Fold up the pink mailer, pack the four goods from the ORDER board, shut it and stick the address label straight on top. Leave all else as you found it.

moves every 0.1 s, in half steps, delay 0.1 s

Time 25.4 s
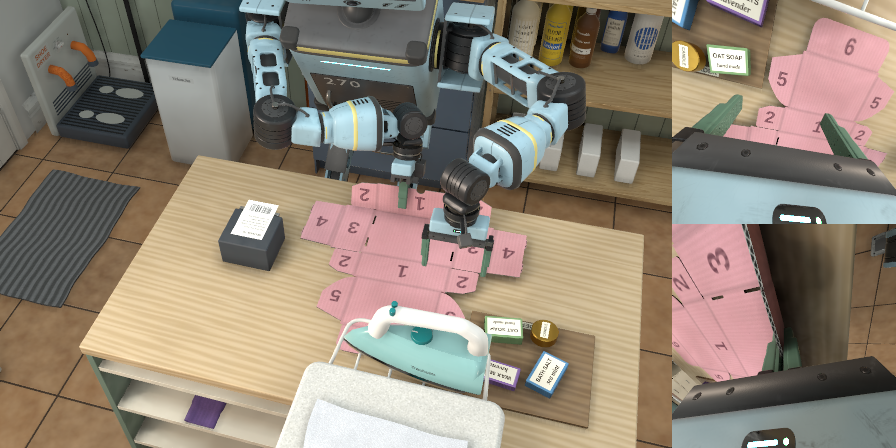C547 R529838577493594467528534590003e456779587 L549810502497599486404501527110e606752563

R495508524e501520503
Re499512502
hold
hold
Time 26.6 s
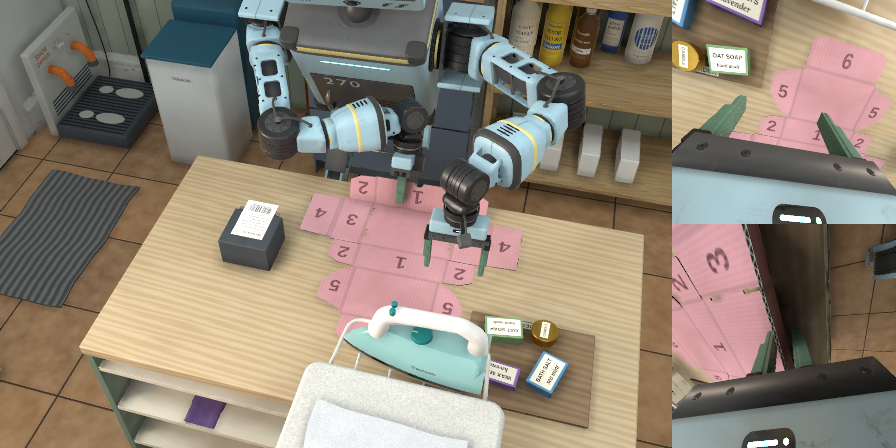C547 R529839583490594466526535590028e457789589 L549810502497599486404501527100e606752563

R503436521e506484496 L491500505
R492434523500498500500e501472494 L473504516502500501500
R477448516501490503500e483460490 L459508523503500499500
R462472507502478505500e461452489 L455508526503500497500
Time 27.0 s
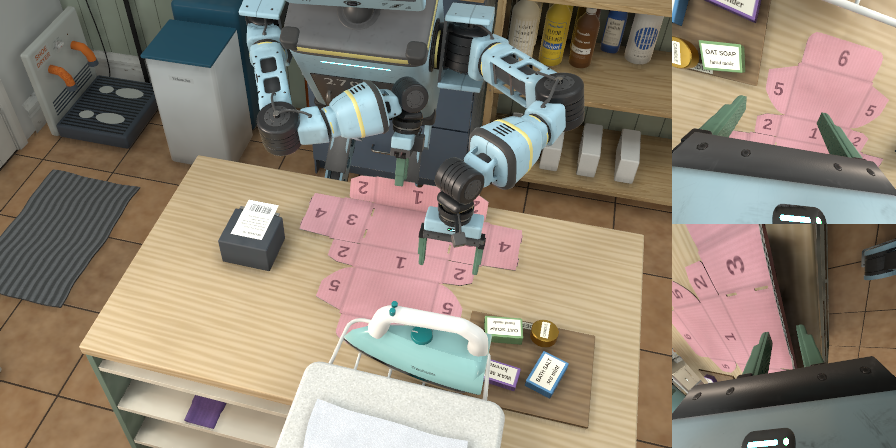C547 R528826587491594466524535590036e458784588 L546811504496599487404500527100e605752563

R449490501504468506500e441446490 L454508527
R440496497503464508500e428434493 L454508527504500500500
R435496497503464508500e423440500 L455508526
R433496498503466508500e421462505 L457508526503500499500
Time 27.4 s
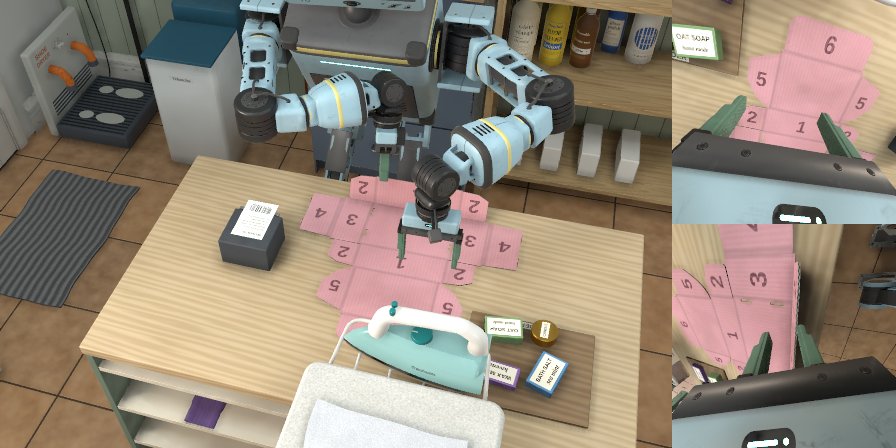C547 R516823587495594466500534594036e446772586 L536812509498599489404501527100e600751560

R433498498503466508500 L454508527503500499500
R435498499503464508500 L455508526504500500500
R433496498503464508500 L455506526
R433496498503466508500 L455508526503500499500
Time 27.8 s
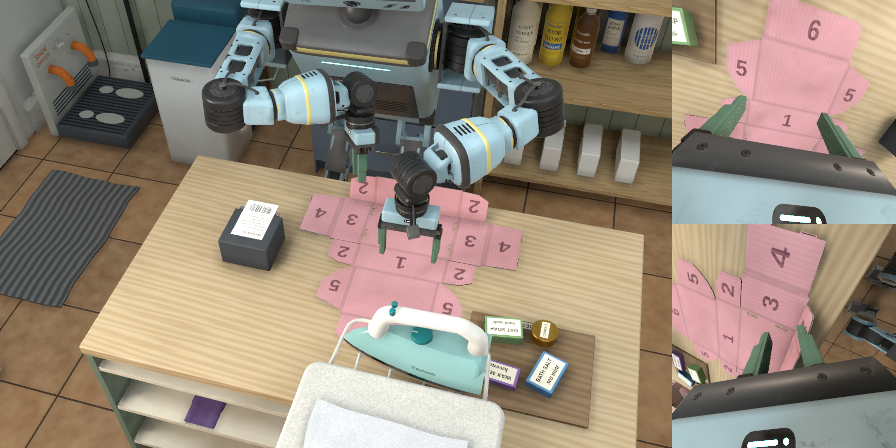C547 R502823586498594466473532591036e429766588 L526814515498600492404500527100e594751558

R433496498503466508500 L455508526503500499500
R433498498503464508500 L454508527503500499500
R435498499503464508500 L454506527504500500500
R433498498503464508500e422502545 L454506527e464494492
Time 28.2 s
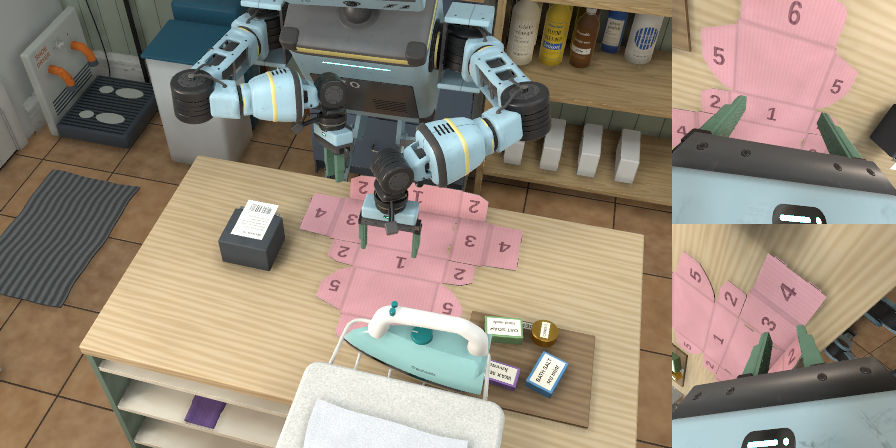C547 R485822585502595468446528579036e406764596 L515816522499600494404500527100e585752556

R433496498503464508500 L455508526503500499500
R433498498503464508500 L455508526503500499500
R435498499502464510500 L457508526503500499500
R432496500502464510500 L455508526503500499500
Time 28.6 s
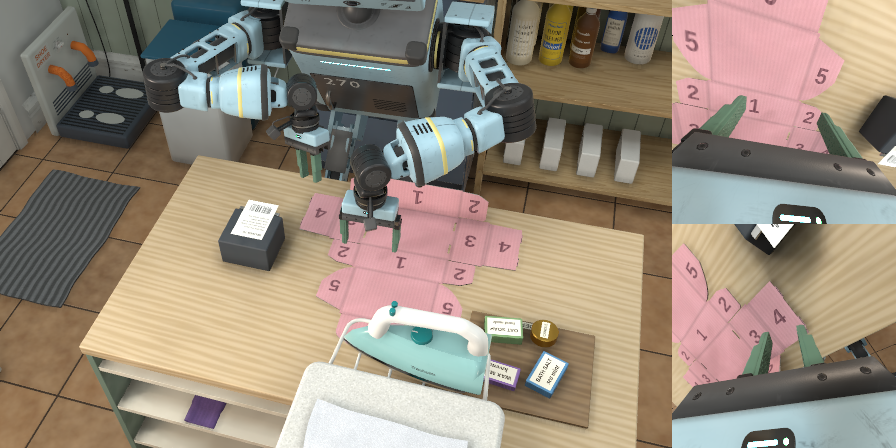C547 R472822585505595471427524564036e394764605 L506817526499600496404500527100e579751555

R432496500503466508500 L455508526504500500500
R433498498503466508500 L454508527
R433498498503464508500 L454508527503500499500
R435496499503464508500 L457506526503500499500
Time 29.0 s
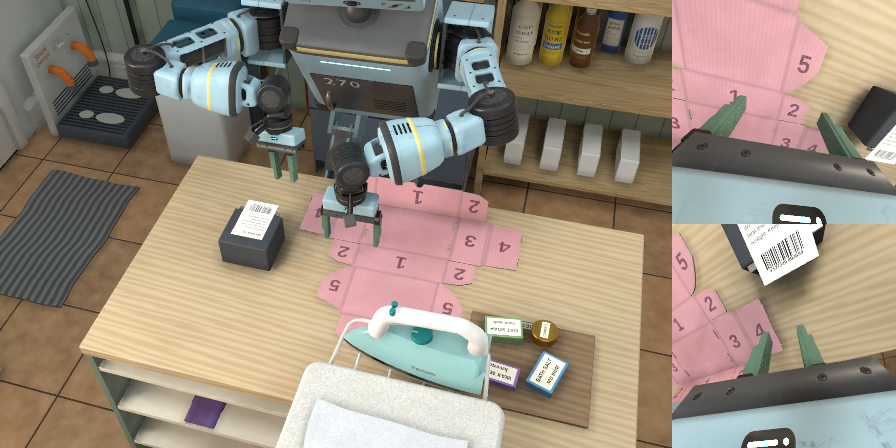C547 R457821584506596474411518543036e381763619 L496819532500600498404500527100e571752554

R447496500503470508500 L466506522503500499500
R472498498 L482504511
R494500499
R500500500500500500500e499496502
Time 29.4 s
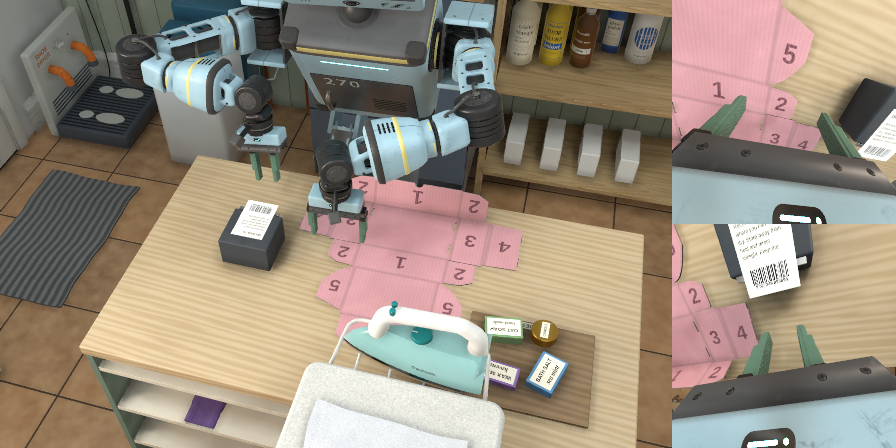C547 R448820584507597476405514528036e374763629 L490820536501600499404501527100e564753554

R500500500e499490502
Re500496500
hold
hold
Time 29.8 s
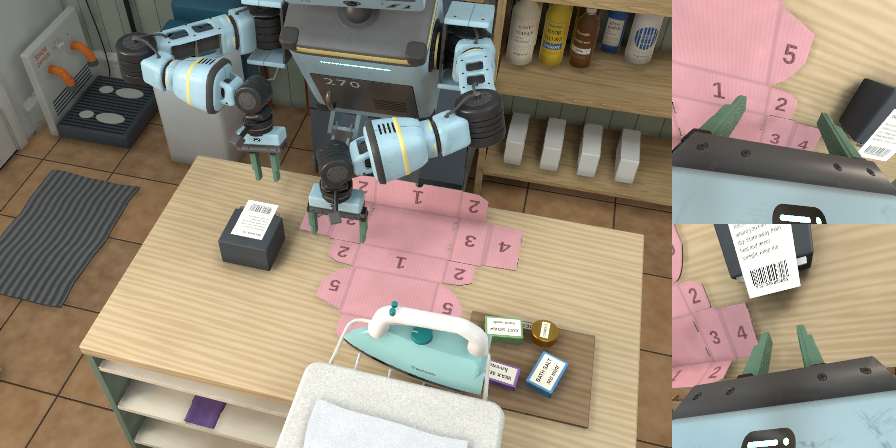C547 R448820584507597476405514528036e374762630 L490820536500600499404501527100e564753554

B499501500
B497505500
B494510499
B490516499
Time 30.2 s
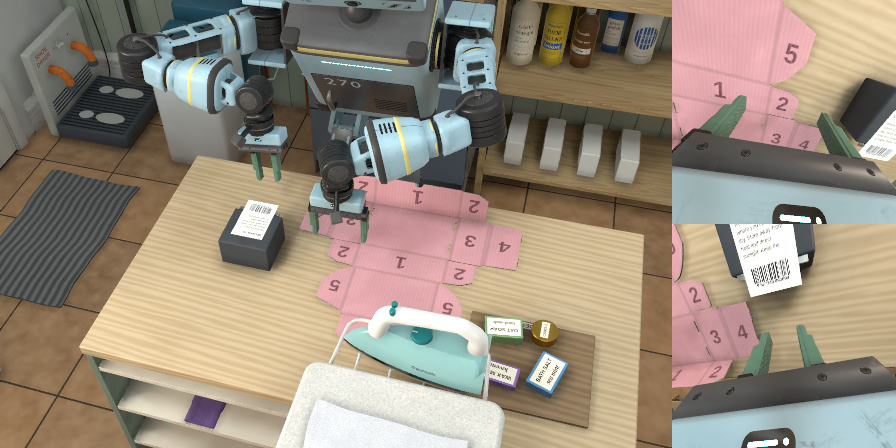C547 R449820584507597476405514528036e375762630 L491820536501600499404501527100e565753554

B487521499
B484526499
R502500501 B482530499
B481532498
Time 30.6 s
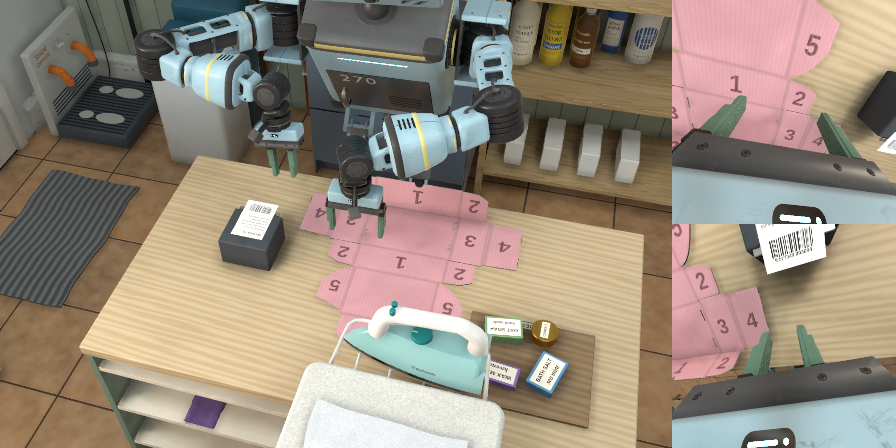C547 R460820587507597476405514528036e384762633 L502820539501600499404501528100e574753557

B480534498
B478535498
B478536498
B478535498
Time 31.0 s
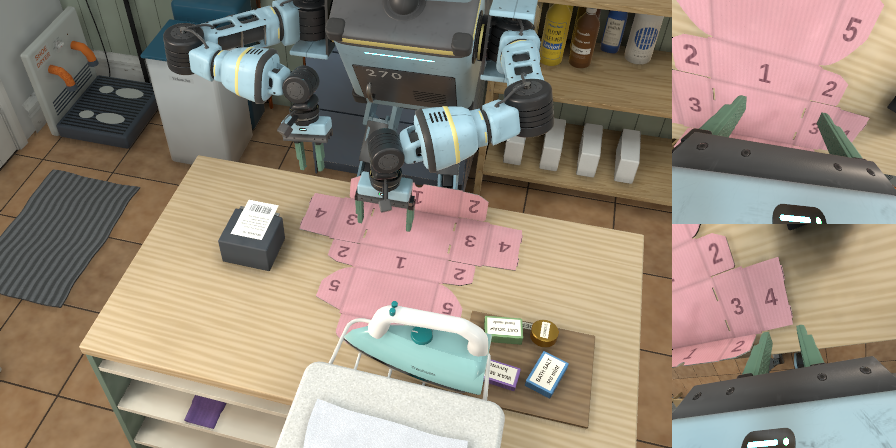C547 R477821593507597476405514529036e401762638 L518820544500600500404501528100e590753561

B479534499
B481531499
L498500499 B483528499
B486524499
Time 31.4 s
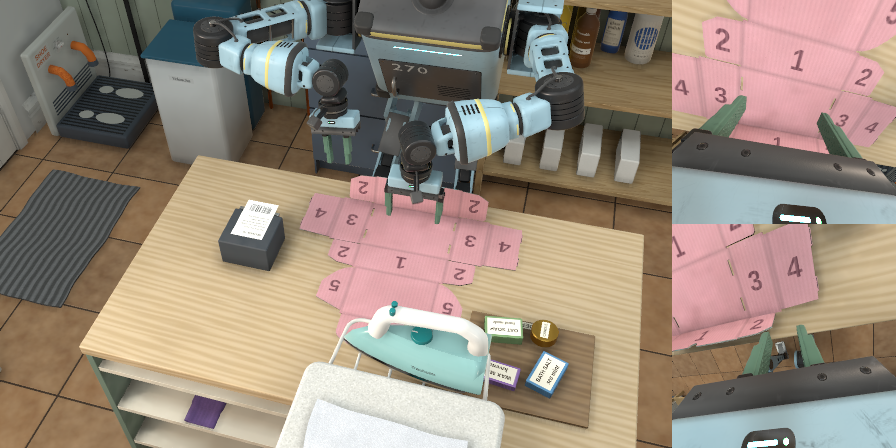C547 R493820598507597476405514529036e417762644 L534820549500600499404500528100e606753566

B489519499
B492514499
B495509499
hold
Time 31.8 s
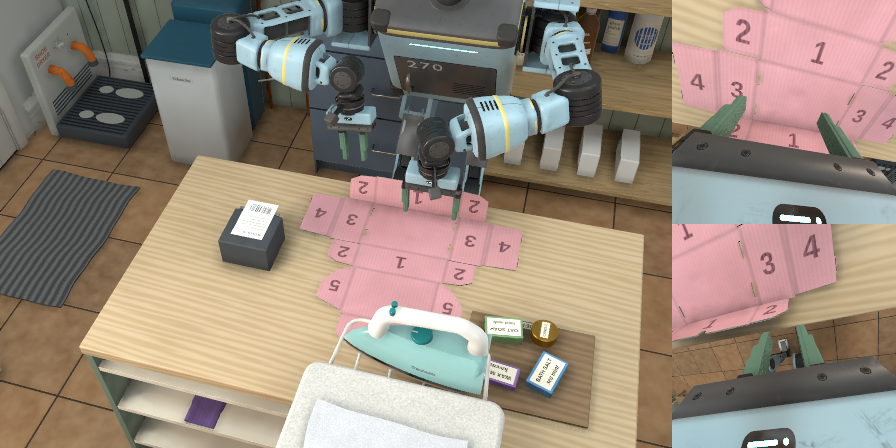C547 R501820600506597476405514529036e427762647 L542820551500600499404500529100e616753568

hold
hold
hold
hold
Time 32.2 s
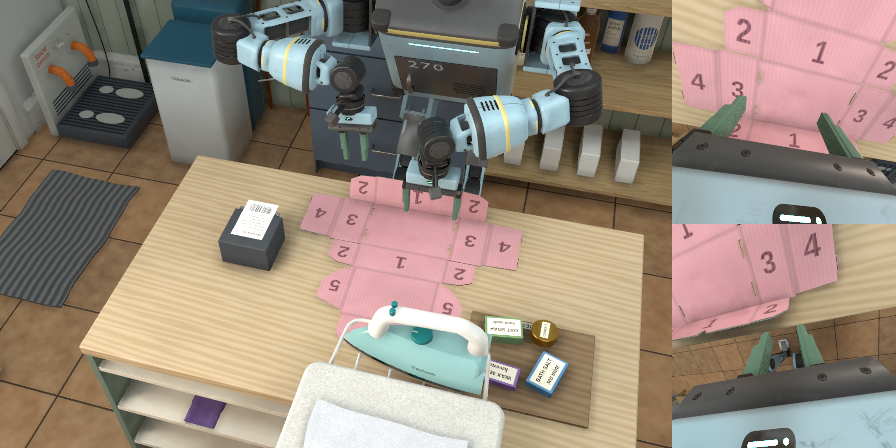C547 R501821600507597476405514529036e428762647 L542820551500600499404501529100e617753568

hold
hold
R500502500500500500464 L500506500
R503512499496500498500 L505542498
R505522498495500497500 L511578494
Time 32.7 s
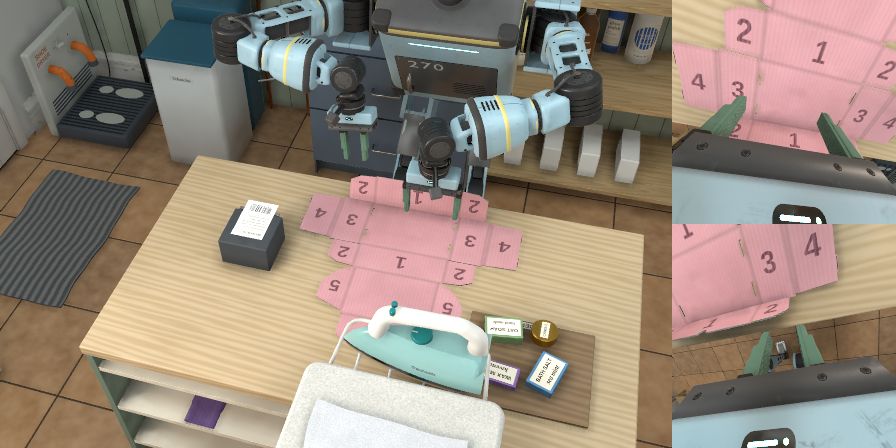C547 R502821600507597476405514529032e428762647 L542820551500600499404501529100e617753568

R506526496495500497500 L511584494502498501500
R506526496493500497500 L506572496
R505528498494498495500 L503556497
R503530497495498496500 L502544501
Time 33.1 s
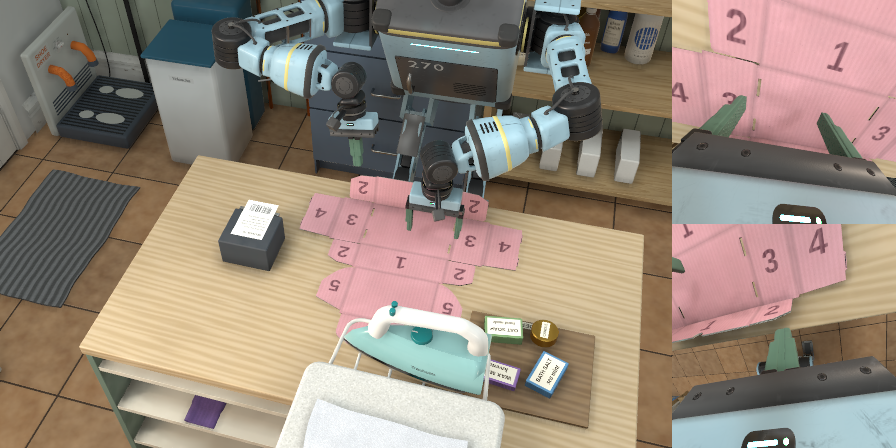C547 R503826599509596472406517529000e428766647 L545837550500600500404500528100e617763567

R503534495496500498500 L500532500
R501534494 L500524500
R501536494498500499500 L500522500
R500534491499500497500 L500522500
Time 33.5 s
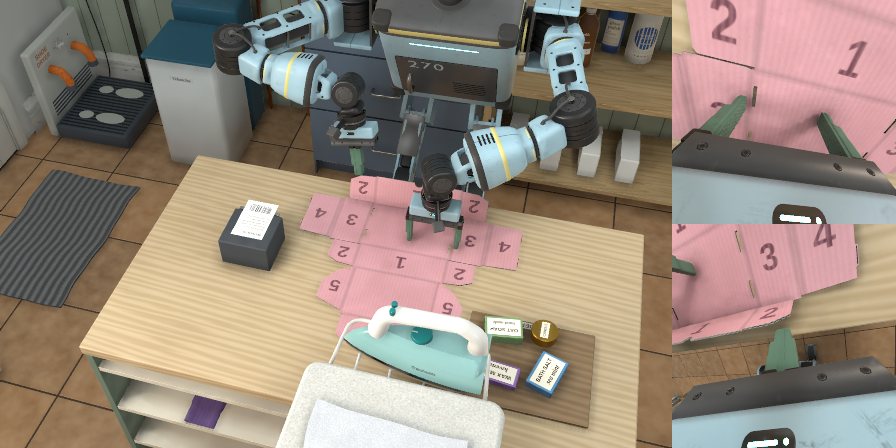C547 R503833599511595469406520528000e427771648 L545844550500600500404500528100e617767567

R495526473511496494500
R489516451524494491500e514490474 L500524500
R486508439528494491500
R487502437526494492500
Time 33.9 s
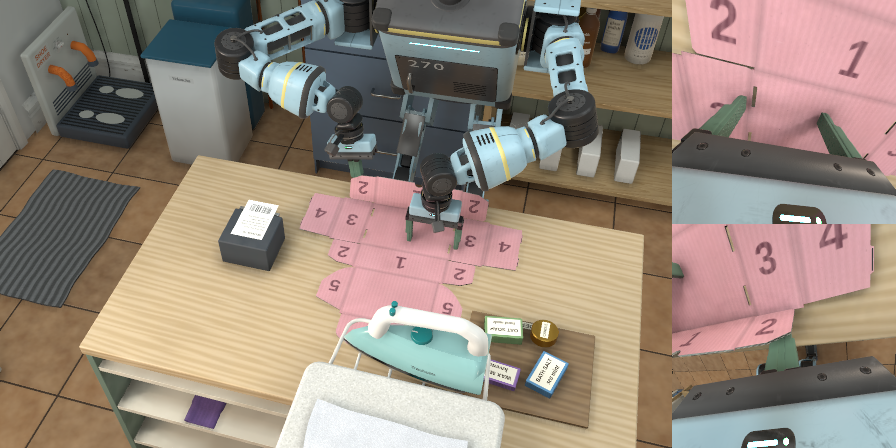C547 R502839592516597480406521527000e430772643 L545844550500600500404500528100e616767567

R501500436520496494500
R518500438513498495500
R536502446
R549502456503500499500
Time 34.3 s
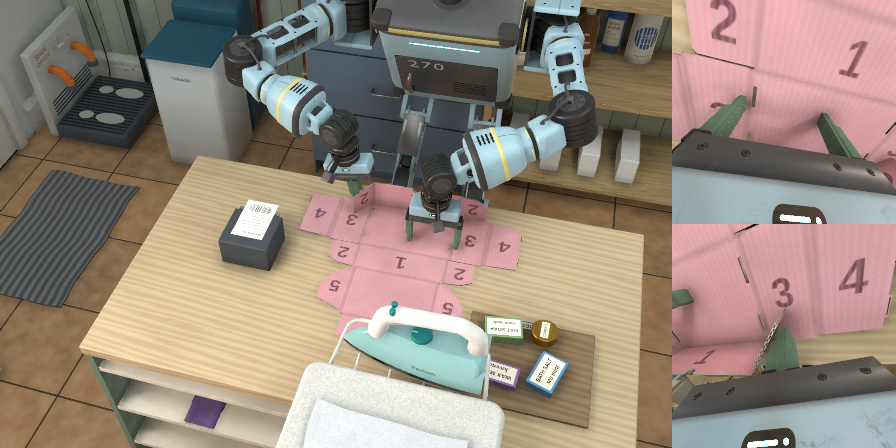C547 R503839580520598493406521527000e435772635 L545844550500600500404500528100e616767567

R559502477
R561502491e535496463
R538502498
hold
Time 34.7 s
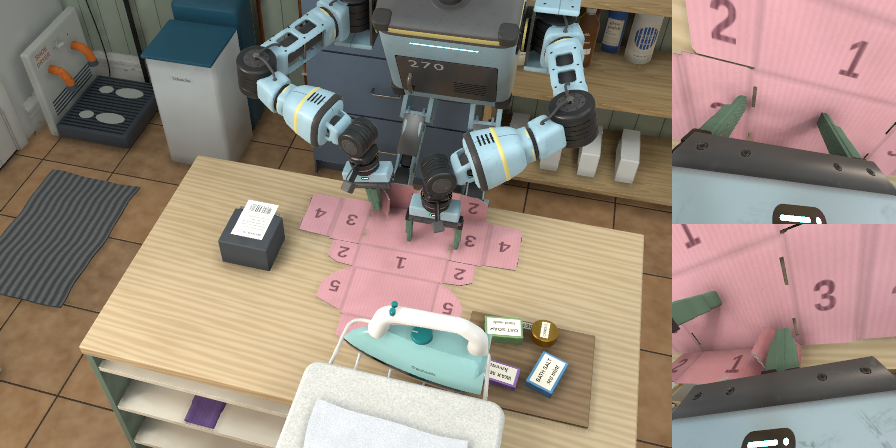C547 R517839575520598495406521527000e445772625 L545844550500600500404500528100e616767567

R501502498
hold
hold
hold
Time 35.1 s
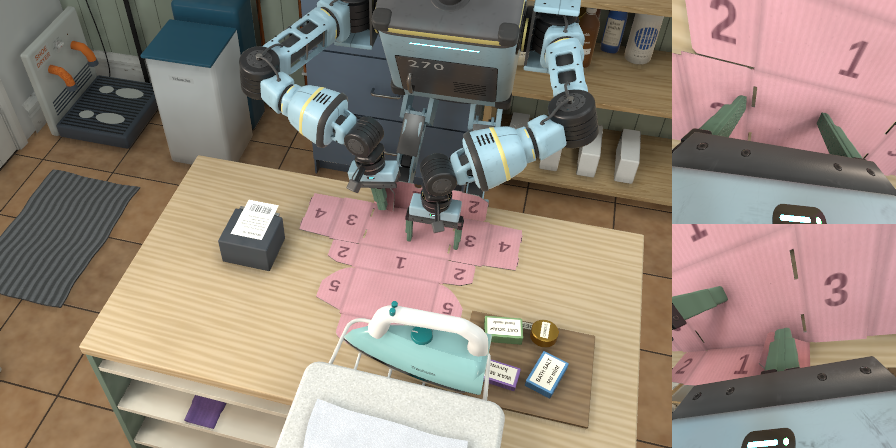C547 R517839575520598494406521528000e445772625 L545844550500600500404500528100e616767567

hold
R477498474500500504500
R454496448503500508500
R442496440504498511500
